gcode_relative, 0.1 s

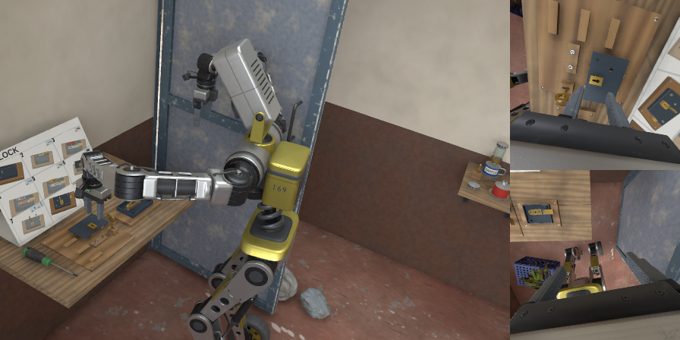R 304 -181 1152, 0 0 -100, 0 -100 0, 110. L 523 212 898, 0 0 -100, 98 -20 0, 40. Base. Camera -237 1425 2005, 16 -83 -53, -95 -27 14

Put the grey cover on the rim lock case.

T2 G91 G1 X0.8 Y3.4 Z-0.5
